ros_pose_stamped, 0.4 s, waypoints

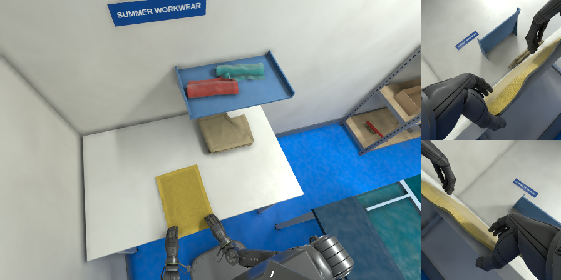R 342 14 1, 70 11 -71, 70 11 70, 55, tips 13 5 104, 18 73 106, 3 73 105, -11 74 102, -23 74 92. L 362 187 0, 66 -26 -71, -66 27 -71, 55, tips 12 -5 105, 18 -73 105, 3 -73 105, -10 -73 102, -23 -75 92. Base. Camera 232 129 1214, 40 -24 -88, -42 -91 6
right_pose: {position: {x: 0.3416, y: 0.0137, z: 0.0010}, orientation: {x: 0.600, y: 0.704, z: 0.290, w: 0.246}}
right_gripper: {position: 0.0550}
right_thumb: {thumb_x: 0.0126, thumb_y: 0.0053, thumb_z: 0.1044}
right_index: {index_x: 0.0176, index_y: 0.0730, index_z: 0.1057}
right_middle: {middle_x: 0.0030, middle_y: 0.0728, middle_z: 0.1052}
right_ring: {ring_x: -0.0107, ring_y: 0.0736, ring_z: 0.1022}
right_little: {little_x: -0.0231, little_y: 0.0738, little_z: 0.0916}
left_pose: {position: {x: 0.3625, y: 0.1871, z: 0.0001}, orientation: {x: -0.517, y: 0.766, z: -0.316, w: 0.215}}
left_gripper: {position: 0.0551}
left_thumb: {thumb_x: 0.0125, thumb_y: -0.0052, thumb_z: 0.1048}
left_index: {index_x: 0.0177, index_y: -0.0730, index_z: 0.1053}
left_middle: {middle_x: 0.0030, middle_y: -0.0729, middle_z: 0.1052}
left_ring: {ring_x: -0.0104, ring_y: -0.0730, ring_z: 0.1022}
left_little: {little_x: -0.0231, little_y: -0.0753, little_z: 0.0916}
base: {forward: 0.0000, left: 0.0000, turn_left: 0.000}

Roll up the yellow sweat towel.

right_pose: {position: {x: 0.3391, y: 0.0136, z: 0.0001}, orientation: {x: 0.601, y: 0.702, z: 0.290, w: 0.250}}
right_gripper: {position: 0.0559}
right_thumb: {thumb_x: 0.0122, thumb_y: 0.0049, thumb_z: 0.1041}
right_middle: {middle_x: 0.0030, middle_y: 0.0729, middle_z: 0.1052}
right_ring: {ring_x: -0.0108, ring_y: 0.0733, ring_z: 0.1017}
right_little: {little_x: -0.0236, little_y: 0.0745, little_z: 0.0914}
left_pose: {position: {x: 0.3571, y: 0.1875, z: -0.0021}, orientation: {x: -0.517, y: 0.766, z: -0.316, w: 0.215}}
left_gripper: {position: 0.0553}
left_thumb: {thumb_x: 0.0126, thumb_y: -0.0048, thumb_z: 0.1044}
left_middle: {middle_x: 0.0029, middle_y: -0.0730, middle_z: 0.1052}
left_ring: {ring_x: -0.0102, ring_y: -0.0730, ring_z: 0.1026}
left_little: {little_x: -0.0230, little_y: -0.0755, little_z: 0.0918}
base: {forward: -0.0003, left: 0.0001, turn_left: 0.001}
